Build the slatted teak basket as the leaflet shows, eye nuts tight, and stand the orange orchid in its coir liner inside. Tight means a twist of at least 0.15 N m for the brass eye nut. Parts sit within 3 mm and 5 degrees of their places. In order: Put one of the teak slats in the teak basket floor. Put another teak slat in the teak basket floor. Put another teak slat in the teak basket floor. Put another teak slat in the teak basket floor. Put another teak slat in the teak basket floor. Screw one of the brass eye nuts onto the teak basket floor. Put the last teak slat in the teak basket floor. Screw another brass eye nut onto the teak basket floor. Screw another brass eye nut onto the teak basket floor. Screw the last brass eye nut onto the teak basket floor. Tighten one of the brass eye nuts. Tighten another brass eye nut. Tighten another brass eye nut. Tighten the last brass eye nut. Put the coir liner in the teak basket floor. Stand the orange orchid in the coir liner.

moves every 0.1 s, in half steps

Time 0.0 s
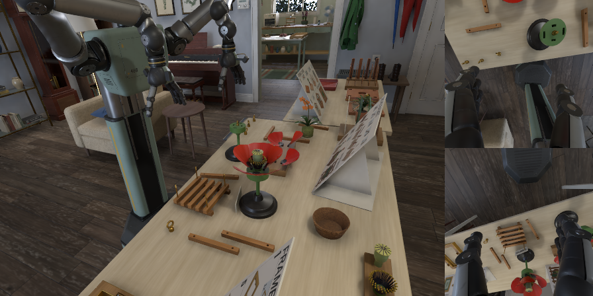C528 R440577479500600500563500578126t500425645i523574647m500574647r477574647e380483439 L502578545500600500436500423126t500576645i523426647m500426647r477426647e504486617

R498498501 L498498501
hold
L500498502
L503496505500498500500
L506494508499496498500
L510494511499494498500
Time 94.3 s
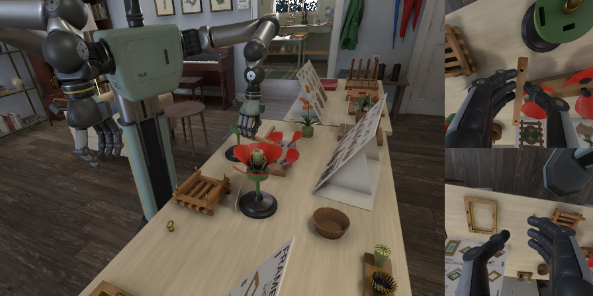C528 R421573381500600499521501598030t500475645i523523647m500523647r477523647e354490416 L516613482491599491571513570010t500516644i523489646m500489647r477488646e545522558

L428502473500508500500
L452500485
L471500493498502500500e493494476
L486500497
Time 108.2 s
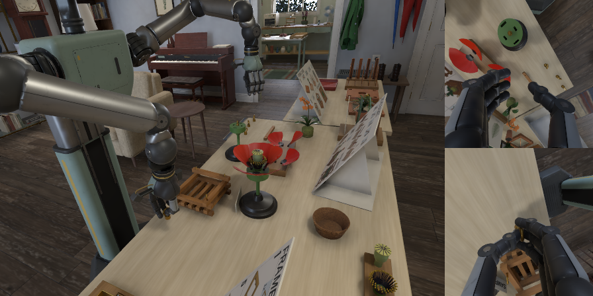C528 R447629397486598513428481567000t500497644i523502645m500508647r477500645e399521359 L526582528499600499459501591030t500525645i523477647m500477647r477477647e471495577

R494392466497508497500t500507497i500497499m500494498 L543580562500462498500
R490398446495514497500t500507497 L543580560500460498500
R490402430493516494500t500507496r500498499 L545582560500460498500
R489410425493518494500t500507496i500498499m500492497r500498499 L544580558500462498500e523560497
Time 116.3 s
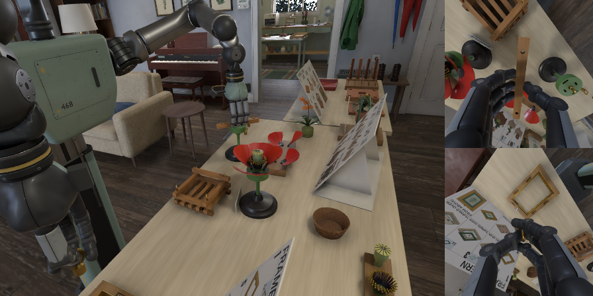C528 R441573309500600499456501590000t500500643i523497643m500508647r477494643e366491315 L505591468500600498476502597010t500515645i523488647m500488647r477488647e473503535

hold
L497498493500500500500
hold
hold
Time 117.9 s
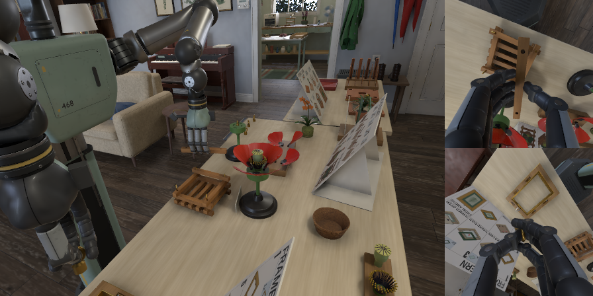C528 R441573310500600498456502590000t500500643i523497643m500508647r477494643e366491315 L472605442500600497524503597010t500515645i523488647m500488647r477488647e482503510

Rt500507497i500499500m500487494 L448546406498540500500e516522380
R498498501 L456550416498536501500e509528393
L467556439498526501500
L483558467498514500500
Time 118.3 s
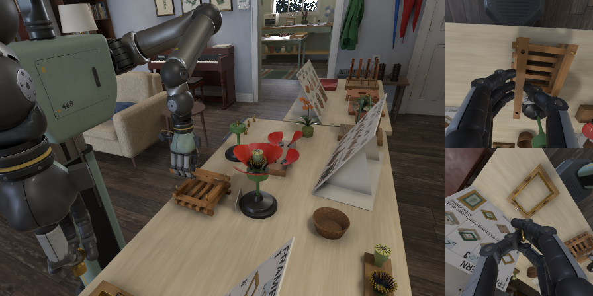C528 R441573309500600498456502590000t500500643i523496643m500508646r477494643e366491315 L462616423498600497547503588010t500515645i523488647m500488647r477488647e484509487

L493546488498506500500
L498528500
L499514504
hold
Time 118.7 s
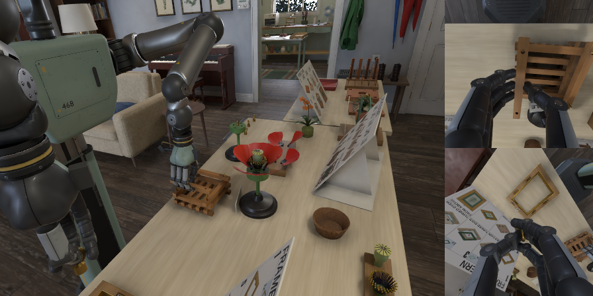C528 R441573310500600498456502590000t500500643i523496643m500508646r477494643e366491315 L461624421498600497550504587010t500515645i523488647m500488647r477488647e485514483

hold
Li500509496m500510496
hold
hold
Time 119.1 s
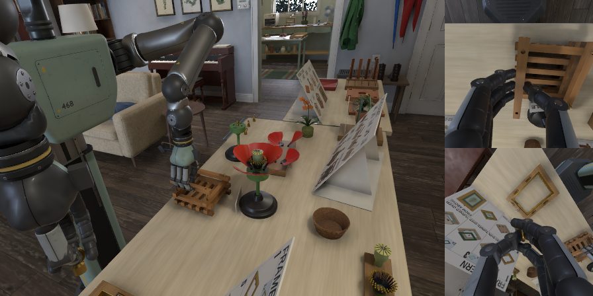C528 R441573310500600498456502590000t500500643i523496643m500508646r477494643e366491315 L462624421498600496550504587010t500515645i523488646m500488647r477488647e485514483

hold
hold
L501498504
hold
L499500504
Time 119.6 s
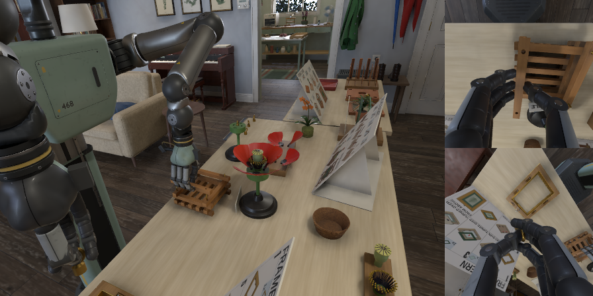C528 R441573310500600498456502590000t500500643i523496643m500508646r477494643e366491315 L462624422499600496550504587010t500515645i523488646m500488647r477488647e485514484

hold
hold
L497504505
L494508507500498498500
L495508505
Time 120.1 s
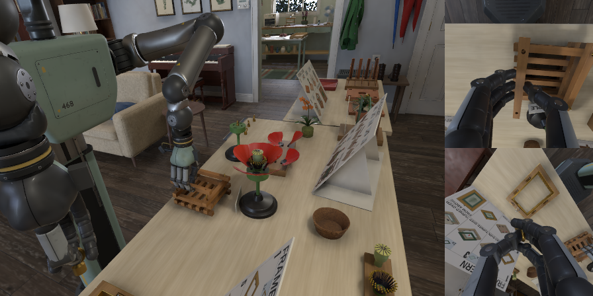C528 R441573310500600498456502590000t500500643i523496643m500508646r477494643e366491315 L461625422499600497549503587010t500515645i523488646m500488647r477488647e485515484

L497504503498498500500
L500504502
L499504504
L499506504
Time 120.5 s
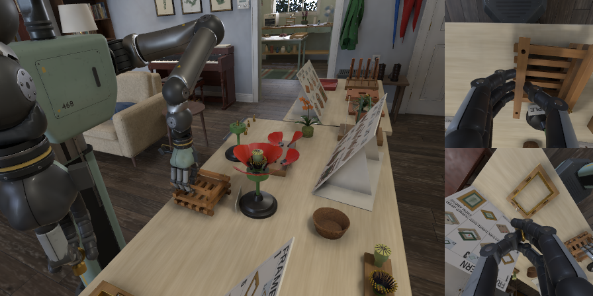C528 R441573310500600498456502590000t500500643i523496643m500508646r477494643e366491315 L461626422499600496549504587010t500515645i523488646m500488647r477488647e485516484

L500508502
hold
hold
hold
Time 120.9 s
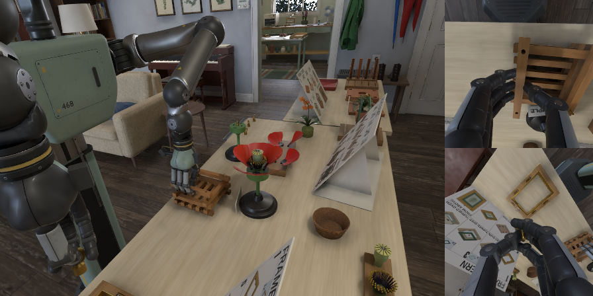C528 R441573310500600498456502590000t500500643i523496643m500508646r477494643e366491315 L461627422499600496549504587010t500515645i523488646m500488647r477488647e485517483

L497502503
L498506501
L500512502
L500516502
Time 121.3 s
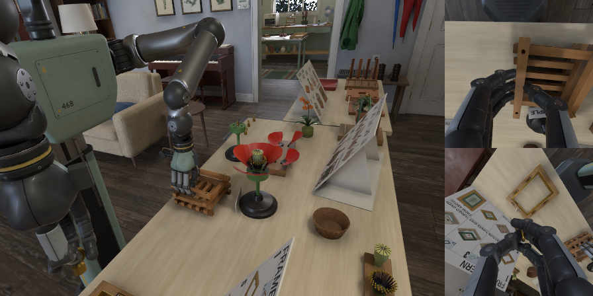C528 R441573310500600498456502590000t500500643i523496643m500508646r477494643e366491315 L461629422499600496548504587010t500515645i523488646m500488647r477488647e486518483

L499516504
L499514504
L498510501
L498506501
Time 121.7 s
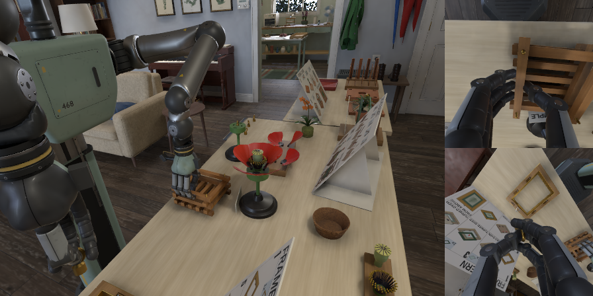C528 R441573310500600498456502590000t500500643i523496643m500508646r477494643e366491315 L461632422499600496549504587010t500515645i523488646m500488647r477488646e486521482

hold
hold
L498500500
L495498495
L494498492
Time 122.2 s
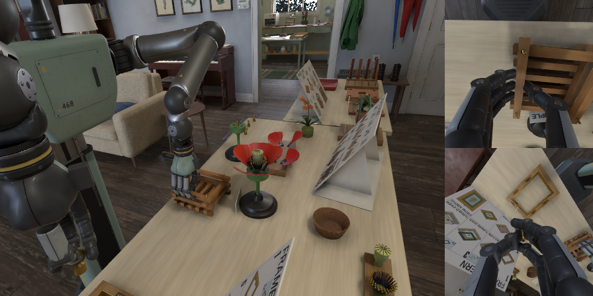C528 R441573310500600498456502590000t500500643i523496643m500508646r477494643e366491315 L461632421499600496549504587010t500515645i523488646m500488647r477488646e486521482

L492498490500498500500e496496483
L489498485
L486500480
L483498475500498500500t500486494i500507497
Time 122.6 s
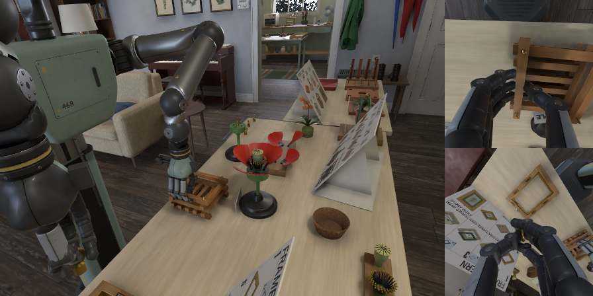C528 R441573310500600498456502590000t500500643i523496643m500508646r477494643e366491315 L459632418499600496548503588010t500516645i523488646m500488647r477488646e485521477

L480498471
L479500466500498500500
L478498462500498500500
L476498461500496500500
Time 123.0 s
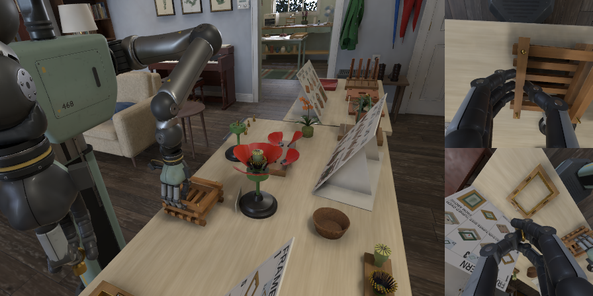C528 R441573310500600498456502590000t500500643i523496643m500508646r477494643e366491315 L454632410499600497546503589010t500515645i523488646m500488647r477488646e483522469

L476500461
L476500461498498500500e485502459
L476498461498498500500
L478498464498496500500
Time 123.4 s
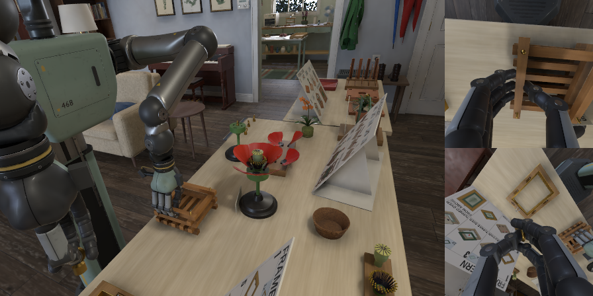C528 R441573310500600498456502590000t500500643i523496643m500508646r477494643e366491314 L449632401499600496544503590010t500515645i523488646m500488647r477488646e479523460

L479498466
L481498469500498500500
L482500473500498500500
L485500478
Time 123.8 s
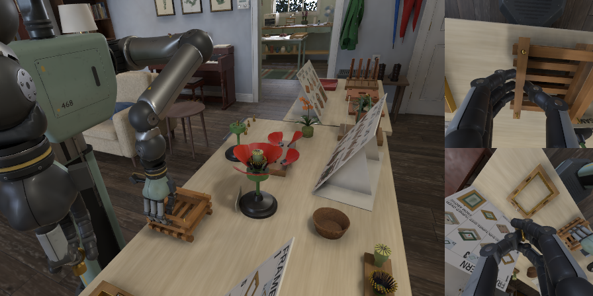C528 R441573310500600498456502590000t500500643i523496643m500508646r477494643e366491314 L446632394499600497543503590010t500516645i523488646m500488647r477488646e476524454

L486498480
L488498483498498500500
L489498485
L492498490
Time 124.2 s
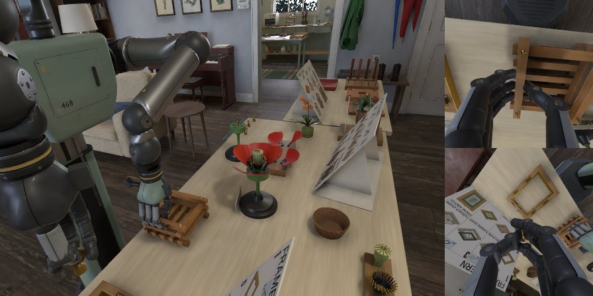C528 R441573310500600498456502590000t500500643i523496643m500508646r477494643e366491315 L443632390500600496542504591010t500516645i523488646m500488647r477488646e474525450

L496498493500500500500
L495498495
L495498495
hold
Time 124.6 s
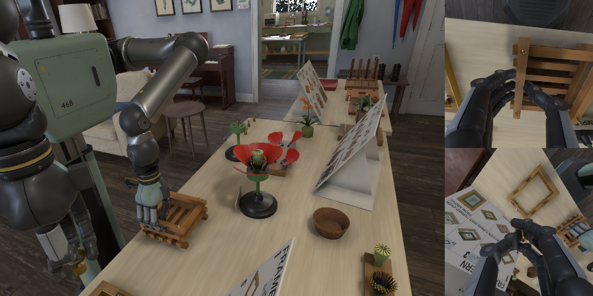C528 R441573310500600498456502590000t500500643i523496643m500508646r477494643e366491314 L443632388500600496542503591010t500516645i523488646m500488647r477488646e473526448

hold
hold
Lt500493497i500504498m500505498r500504498
Lt500501500i500501500m500501500r500501500
L501500504i500499500m500499500r500499500
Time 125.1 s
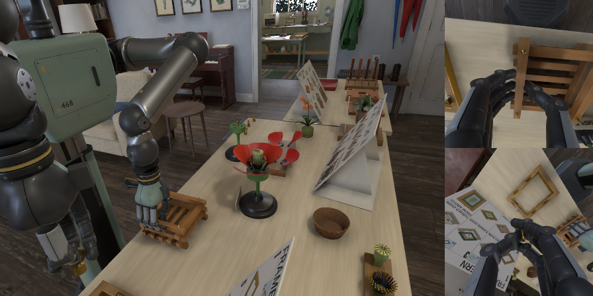C528 R441573310500600498456502590000t500500643i523496643m500508646r477494643e366491315 L442632388499600496542504591012t500517645i523487646m500488647r477487647e473526448

Lr500499500
Lt500500499i500499500m500499500r500498500
Lt500501500i500498500m500499500
Lt500505500i500494500m500494500r500495500
Lt500509500i500491500m500489499r500492500
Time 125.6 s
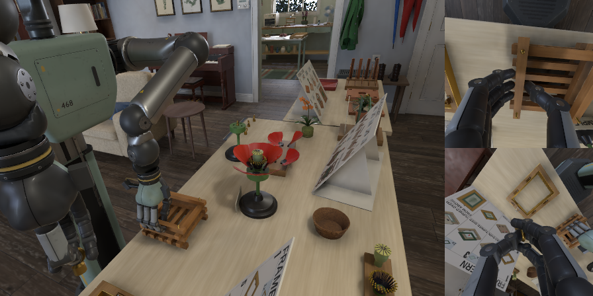C528 R441573310500600498456502590000t500500643i523496643m500508646r477494643e366491315 L443632389500600496542504591018t500519645i523484647m500484647r477484647e473526449

Lt500507500m500491500r500492500
Lt500504500
L498496501m500498500
R500500510500490500500 L498488501
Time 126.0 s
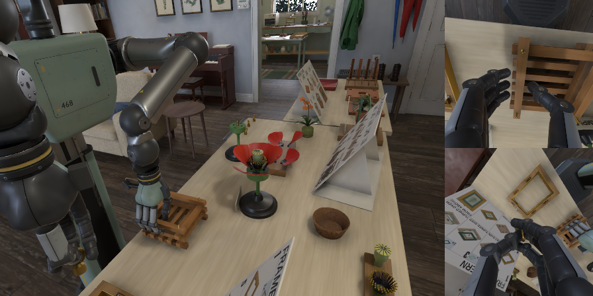C528 R441573310500600498455502589000t500500643i523496643m500508646r477494643e366491315 L443632389499600496542504591030t500525645i523477647m500477647r477477647e473526449

R503506521502476500500 L499474504
R507516541501452502500 L507452512500496500500e505464515
R510526560501426502500 L517430525500492500500
R515532574503408505500 L533424545500486500500
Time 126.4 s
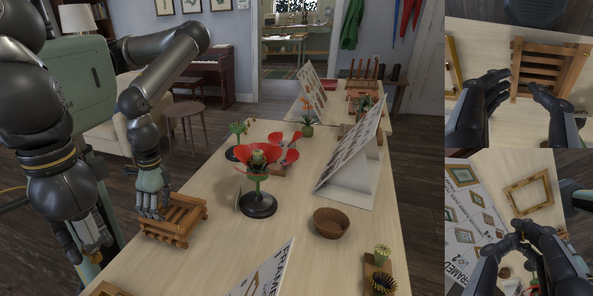C528 R443578319499600500422499562000t500500643i523496643m500508646r477494643e369491315 L445620392500600496538504592031t500525645i523477647m500477647r477477647e474519453

R518534580503396505500e553488521 L550430565502478500500
R519536585503392507500e557484528 L562440578502474500500
R517536584501392506500e562486531 L567446582502472500500
R516538582501394506500e564488536 L567450584502472500500
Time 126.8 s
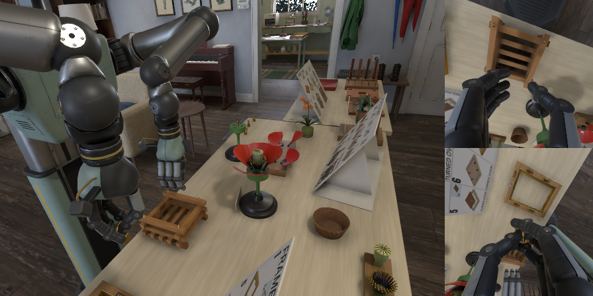C528 R447586337493600498401493487000t500500643i523496643m500508646r477494643e381488321 L459608408500600497519503598031t500525645i523477647m500477647r477477647e481510472

R514538581499394506500e565494538 L567452584502472500500
R514536581497392505500e566510532 L564454585502472500500e502456597
R516536582497392505500 L566454586502470500500e492452595
R516538582495392503500 L567452584502470500500e492470595
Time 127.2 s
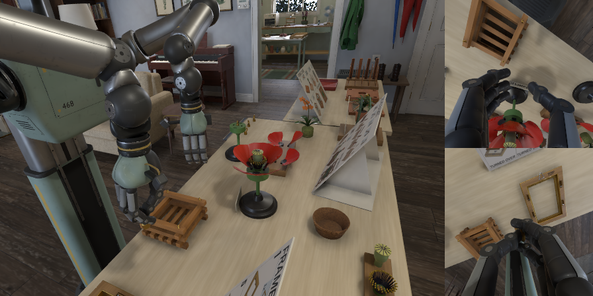C528 R450594352492599490434488426000t500500643i523496643m500508646r477494643e395488329 L472599424501600497500503600031t500525645i523477647m500477647r477477647e482501494

R516538582493392503500e562510543 L566454586502472500500e487476591
R515538584494392501500e561520539 L568454586502472500500e476464583
R514538581494394501500 L567454584502472500500e474470576
R513542577494396499500 L565454581502472500500e478486567
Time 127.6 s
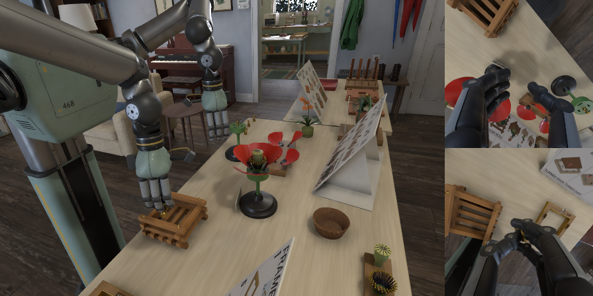C528 R455604372503598482518482403000t500500643i523496643m500508646r477494643e408490339 L488588445500600498476502597031t500525645i523477647m500477647r477477647e477495514

R511552575494396499500 L567456582502470499500e477490562
R509560558497418497500 L569458582502470499500e474480549
R503566538499448498500 L571458583502472500500e473480543
R500554516500476498500 L568458578502472500500
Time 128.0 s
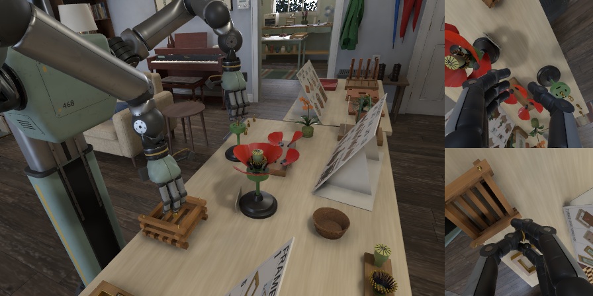C528 R457617384513598483564479426000t500500643i523496643m500508646r477494643e418495348 L504579463500600498456502590031t500525645i523477647m500477647r477477647e472492527

R500536502500492498500 L563460574502472500500
R498518500 L556464567502476500500e485486513
R496506499 L544470556502480499500e485476501
L532476538502486499500e493484496
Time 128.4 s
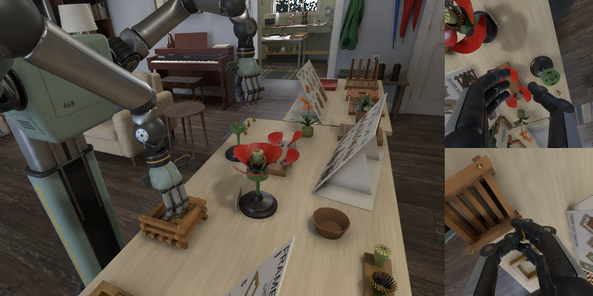C528 R457621384514598484565478427000t500500643i523496643m500508646r477494643e420498348 L515572476500600499441501581031t500525645i523477647m500477647r477477647e468490532

L517484525502492499500e499494494
L508492510
L501496502
L498498500500500500500
